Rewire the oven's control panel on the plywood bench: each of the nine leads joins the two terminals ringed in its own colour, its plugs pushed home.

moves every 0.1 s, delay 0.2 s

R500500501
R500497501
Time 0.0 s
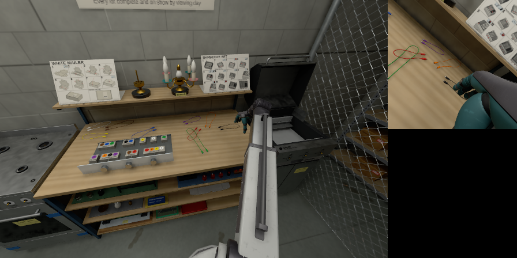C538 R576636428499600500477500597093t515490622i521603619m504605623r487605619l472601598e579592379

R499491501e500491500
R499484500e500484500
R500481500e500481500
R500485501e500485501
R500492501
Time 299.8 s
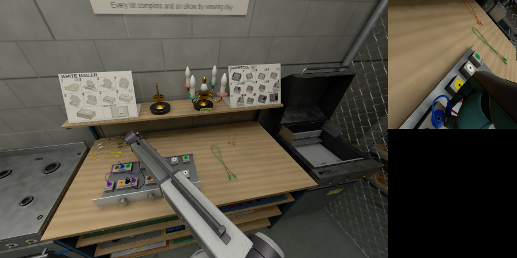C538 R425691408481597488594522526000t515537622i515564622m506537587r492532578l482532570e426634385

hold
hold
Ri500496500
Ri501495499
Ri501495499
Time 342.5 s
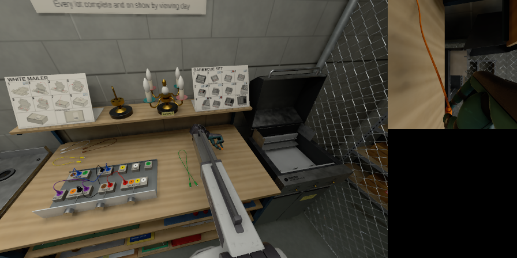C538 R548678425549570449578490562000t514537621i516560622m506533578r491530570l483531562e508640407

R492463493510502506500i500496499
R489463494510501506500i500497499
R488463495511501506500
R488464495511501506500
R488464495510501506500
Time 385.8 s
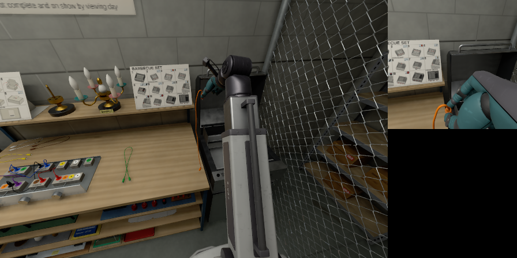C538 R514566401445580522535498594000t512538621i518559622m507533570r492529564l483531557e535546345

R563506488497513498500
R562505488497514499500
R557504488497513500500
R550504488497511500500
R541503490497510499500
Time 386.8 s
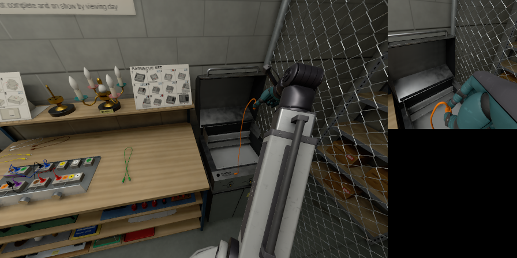C538 R569572387457583536569505572000t514539621i517560622m507533570r492529564l483531557e566548331

R518499496499504499500t501508497i501491498
R511500498499503499500t501506498i501492498
R505500500i501493498m500500501r499500499l500500501
Rt501508497m500500502l500500502
Rr499500500
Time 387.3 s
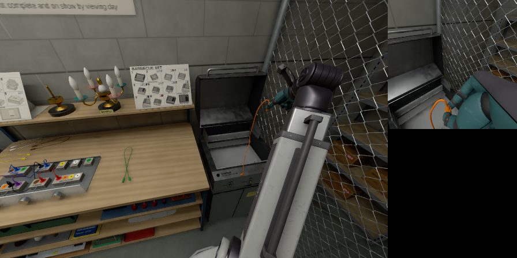C538 R581571383461584538576506565000t515538622i516560622m507533570r492529564l483531557e573547329

hold
hold
hold
R499500502
hold
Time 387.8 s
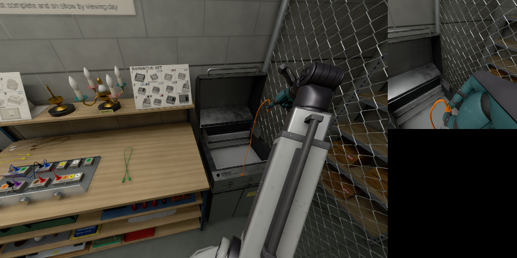C538 R581571384461584538576506565000t515538621i516560622m507533572r492529565l482531558e573547329

R499500502
Rt500507497
hold
hold
hold
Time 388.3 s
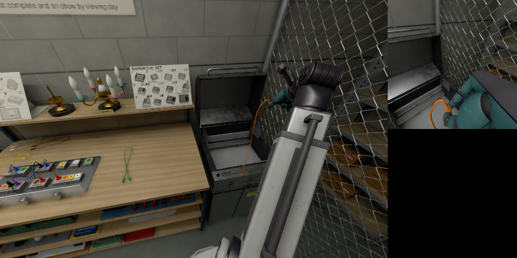C538 R581571384461584538576506565000t515538621i516560622m507533572r492529565l482531558e573547330

B500502500
B499505500
B499509500
R498500501 B499512500
B498515500
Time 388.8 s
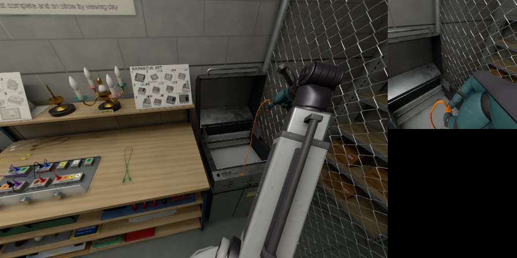C538 R580571383461584537576506565000t514538621i516560622m507533572r492529565l482531558e571547329

B498518500
B498522500
B497525500
B497528500
B497531500
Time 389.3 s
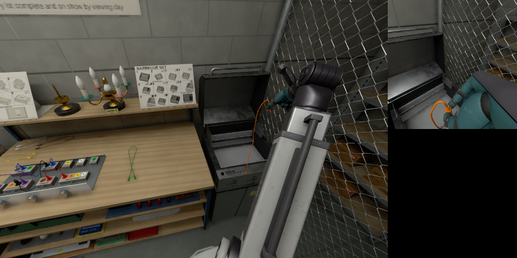C537 R581568379460584537575506566000t514538621i516560622m507533572r492529565l482531558e573544325

B496534500
B495536500
B495539500
B495542500
B495545501
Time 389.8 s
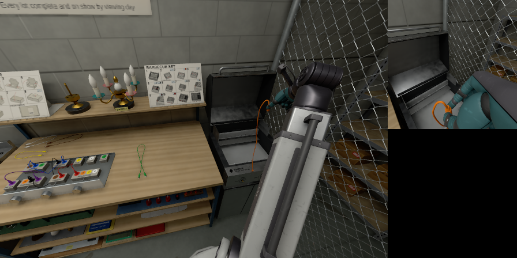C538 R578571380460584537575506566000t514538621i516560622m507533572r492529565l482531558e568547325

B495547501
R499500501 B495550500
B494552500
B494554500
B494555500
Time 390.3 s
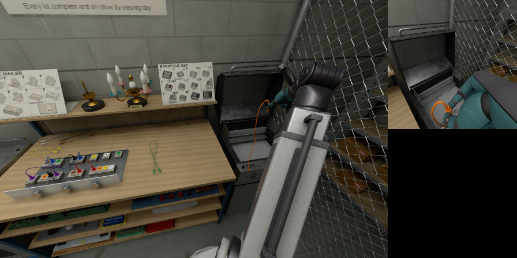C538 R576569376460584537575506566000t514538621i516560622m507533572r492529565l482531558e568544322

B494557500
B493559500
B493561500
B493562500
B493564500
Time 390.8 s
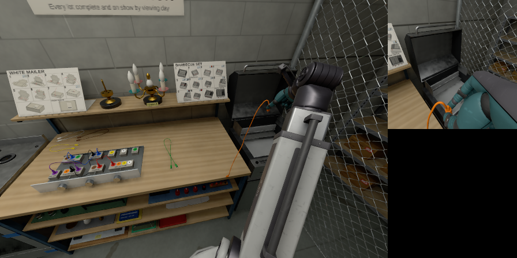C538 R579572380460584537574506567000t514538621i516560622m507533572r492529565l482531558e572547325

B493564500
B493565500
B492566501
B492567501
B493567500
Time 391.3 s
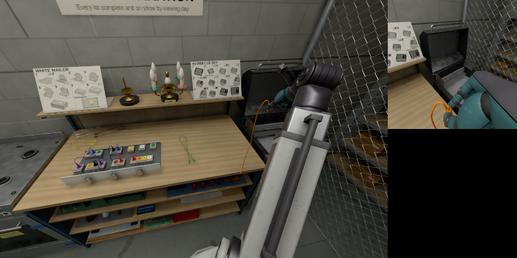C538 R572573379460584537575506566000t514538621i516560622m507533572r492529565l482531558e561549323

B493567500
B492567500
B492567500
B493567500
B493566500
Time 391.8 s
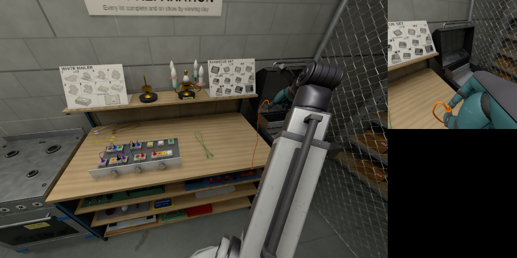C538 R575573378461584537575506565000t514538621i516560622m507533572r492529565l482531558e563548322

B492565500
B492565500
B493564500
B493563501
B493562501
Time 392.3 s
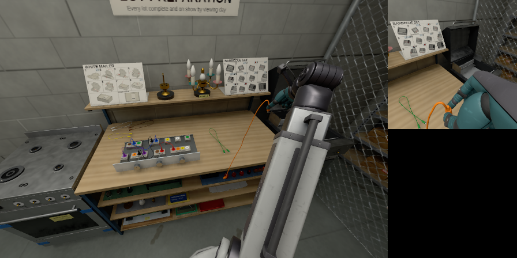C538 R579571380461584538576506565000t514538621i516560622m507533572r492529565l482531558e570547326

B493560500
B494559500
B494557500
B494556500
B494554500
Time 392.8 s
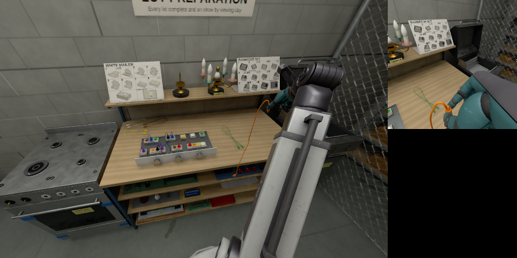C538 R579571380461584538575506565000t514538621i516560622m507533572r492529565l482531558e571547325

B494551500
B494548500
B495547500
B495545500
B495541500
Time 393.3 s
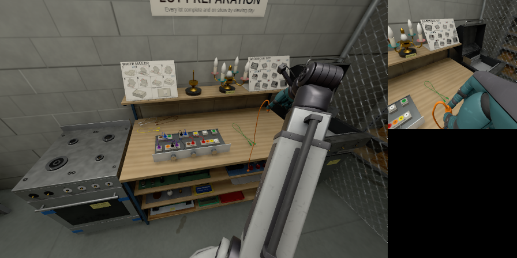C538 R575573375461584537575506566000t514538621i516560622m507533572r492529565l482531558e568549321

B495538500
B496536500
B497534501
B497531501
B497527500
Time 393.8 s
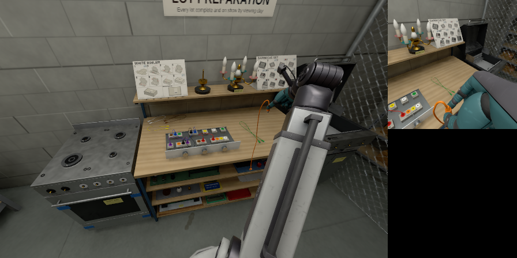C538 R578570379461584538576506565000t514538621i516560622m507533572r492529565l482531558e567546325

B497524500
B497521500
B498518500
B499515500
B499512500
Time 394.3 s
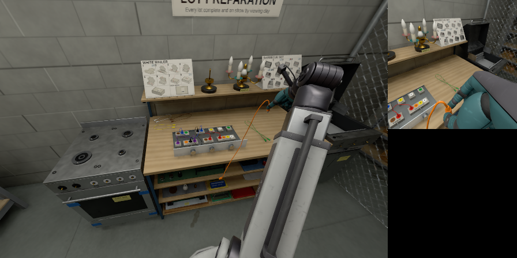C537 R578571382460584537574506566000t514538621i516560622m507533572r492529565l482531558e570547327

B499508500
B499504500
hold
hold
hold
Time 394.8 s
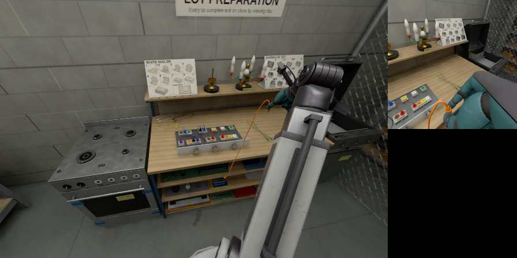C538 R582570382460584537575506566000t514538621i516560622m507533572r492529565l482531558e574546328

hold
hold
hold
hold
hold
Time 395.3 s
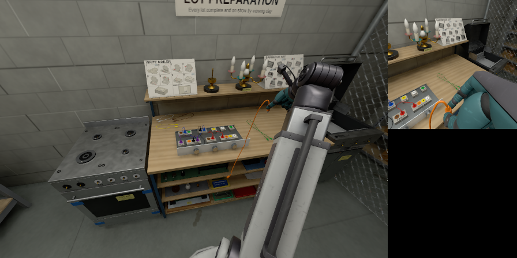C538 R581570382460584537575506566000t514538621i516560622m507533572r492529565l482531558e574546328

hold
hold
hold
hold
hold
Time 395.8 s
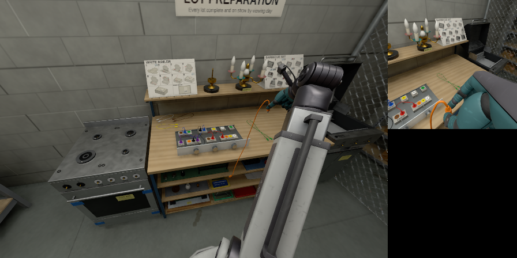C538 R581570382460584537575506566000t514538621i516560622m507533572r492529565l482531558e574546328

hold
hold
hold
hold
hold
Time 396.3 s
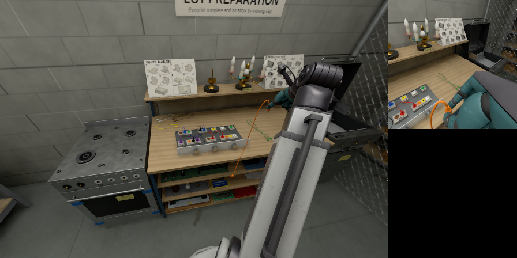C538 R581570382460584537575506566000t514538621i516560622m507533572r492529565l482531558e574546328

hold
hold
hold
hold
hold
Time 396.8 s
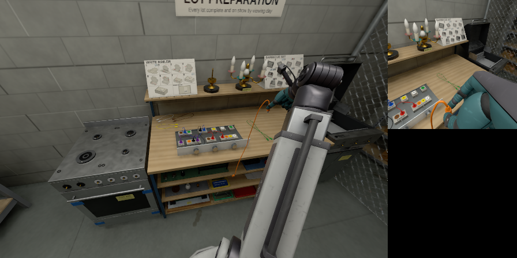C538 R581570382460584537575506566000t514538621i516560622m507533572r492529565l482531558e574546328

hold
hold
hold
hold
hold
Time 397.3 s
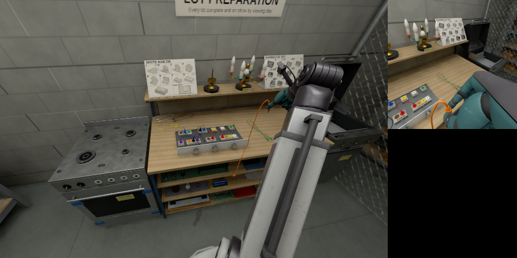C538 R581570382460584537575506566000t514538621i516560622m507533572r492529565l482531558e574546328

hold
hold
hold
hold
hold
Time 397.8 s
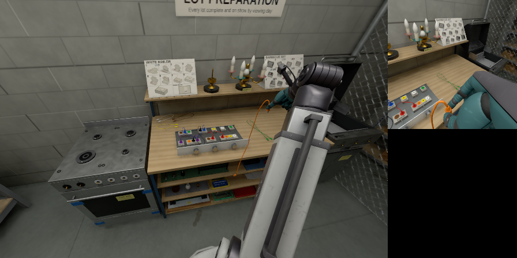C538 R581570382460584537575506566000t514538621i516560622m507533572r492529565l482531558e574546328

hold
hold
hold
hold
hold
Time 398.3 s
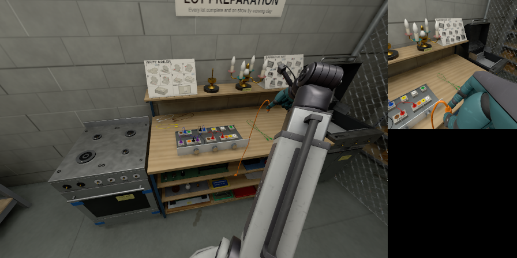C538 R581570382460584537575506566000t514538621i516560622m507533572r492529565l482531558e574546328

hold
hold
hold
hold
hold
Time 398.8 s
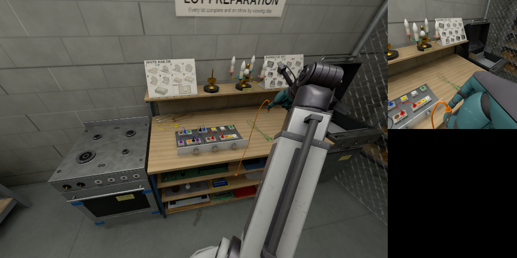C538 R581570382460584537575506566000t514538621i516560622m507533572r492529565l482531558e574546328

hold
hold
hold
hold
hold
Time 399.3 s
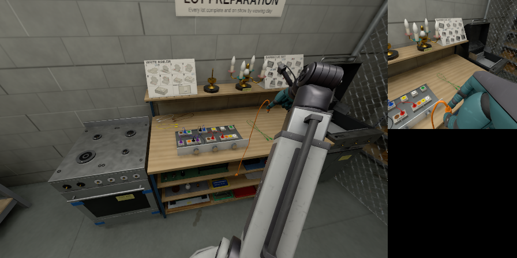C538 R581570382460584537575506566000t514538621i516560622m507533572r492529565l482531558e574546328

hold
R498498509
R496497517
R495496523501500499500
R494495525
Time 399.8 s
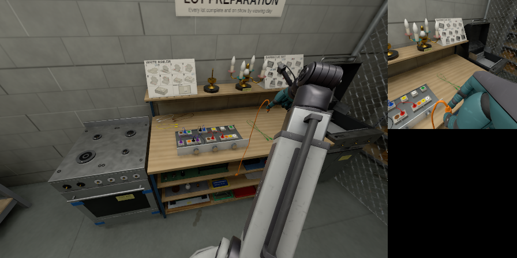C538 R581570383460584537575506566000t514538621i516560622m507533572r492529565l482531558e573546329

R495493526501501499500
R495493526502501500500
R495494526
R494495526501500499500
R492495525501500499500
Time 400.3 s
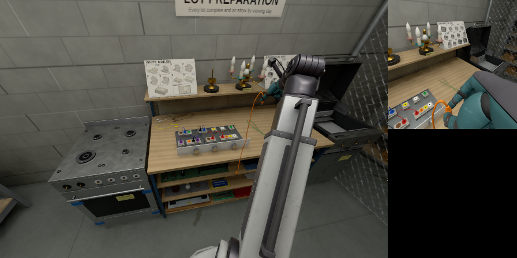C538 R579567396462584539575504565000t514538621i516560622m507533572r492529565l482531558e571543339

R490495524502500499500
R491495524
R491495526
R492496525502500499500
R493497521
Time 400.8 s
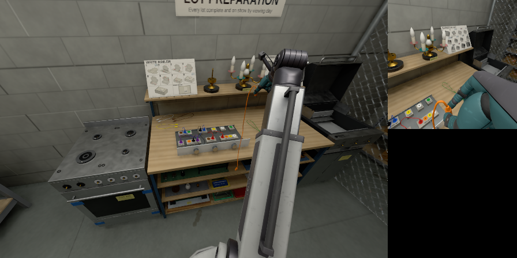C538 R574564409463583541576502566000t514538621i516560622m507533572r492529565l482531558e568540350

R496498513
hold
R500500501
hold
hold
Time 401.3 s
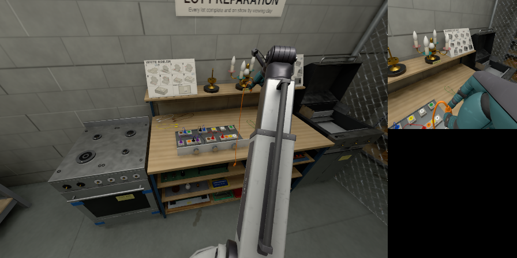C538 R572563417463583542576500566000t514538621i516560622m507533572r492529565l482531558e565539357

hold
R502501506
R505503513
R509507523
R512510532
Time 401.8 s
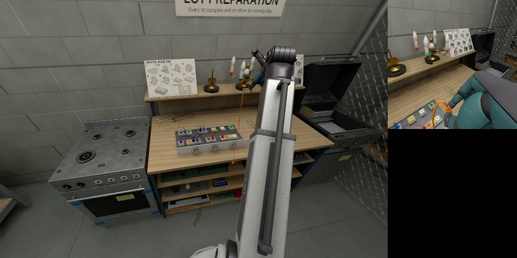C538 R572563418463583542576500566000t514538621i516560622m507533572r492529565l482531558e566539358

R513512542
R512513548t501509497i502491498
R506510542t501511496i502489497m500500499r500500498l501500500
R501506531t501512495i502487496
R498504522t502514495i502486496m500500498
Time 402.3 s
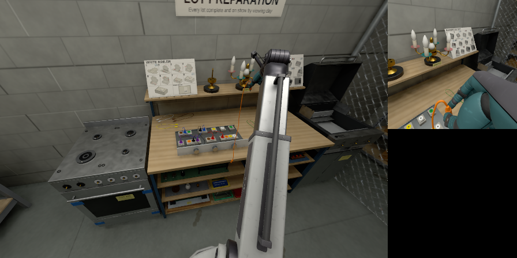C538 R578569438463583541575501566000t514538621i517560622m507533572r492529565l482531558e572542378

R497502517t502512496i501488497l501500500
R497502514t502507498i500493499
R497502513m500500501
R496502513t503508497l501500501
R496501513m500500502l501500502
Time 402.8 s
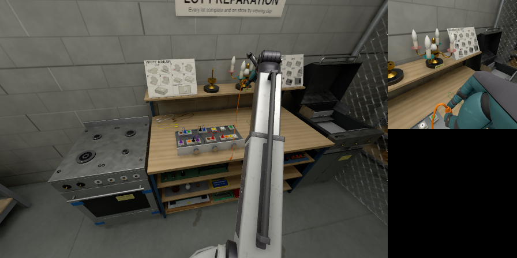C538 R577570448463583542576500565000t512538622i516559622m507533570r492529564l482531557e571543387

R497501513
R498502513
R497502512
R497502512
R497502513
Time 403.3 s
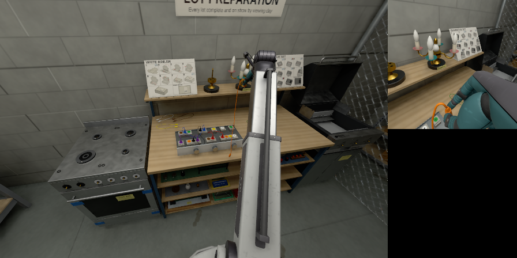C538 R576571455463583542576500565000t513537622i516559622m507533572r492529564l483530558e569544393

R497501513
R496501513
R496501513
R497502513
R497502513
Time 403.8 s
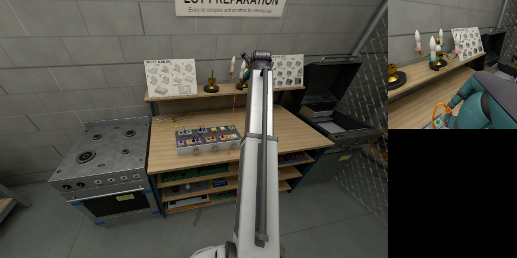C538 R574572461463583542576500566000t513537622i516559622m507533572r492529565l483530558e568544399

R497502514
R496502516
R495503520
R494505524
R490512533
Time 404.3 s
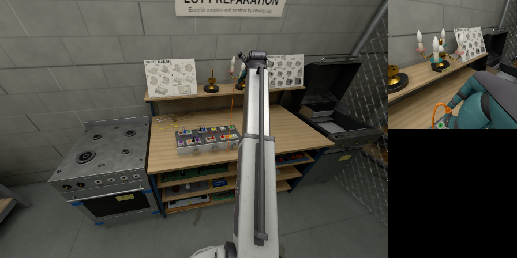C538 R572573469463583542576500565000t513537622i516559622m507533572r492529565l483530558e566545407

R486520540
R483532539
R482541532t503510496i501493498
R482547526t503512495i501491497m500500499l501500500
R484550522t504513495i502488497
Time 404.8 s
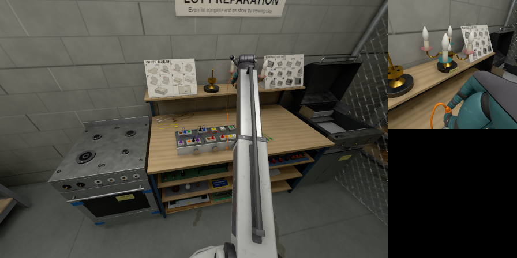C538 R565584487463583542576501565000t513537622i516559622m507533572r492529565l483530558e560556424

R489552519t503514494i502486496m500500498
R493553517t503515493i502484495
R497555515t503516493i503484495l501501500
R500556513
R504555511
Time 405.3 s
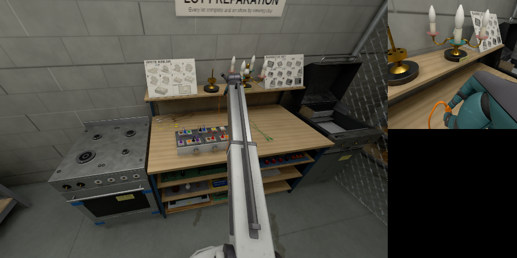C538 R559612497463583542576500565000t514539621i516559622m507533570r492529564l483530557e555581433

R507555509
R511555505
R515554500
R520548488t503515494i501486496
R522542475t503513495i501488497
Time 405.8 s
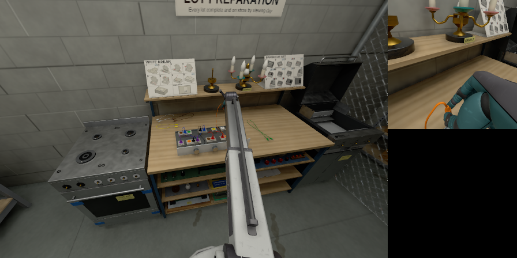C538 R562642502463583542576500565000t514539621i517559622m507533570r492529564l483531557e559607436

R520535463t503515494i501486496
R516530456t503517492i502485495
R514529452
R512529454
R510531464t503514494i502487496
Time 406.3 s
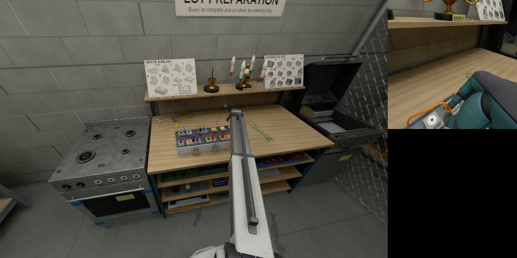C538 R572663485463583543576500565000t514539621i516559622m507533570r492529564l483531557e567624416

R506532477t503515494i502485496
R503529490i503484495
R501523497t503513495i502486496
R500512501t502508497i501491498l501500500
Rt502507498i500493499l501500501
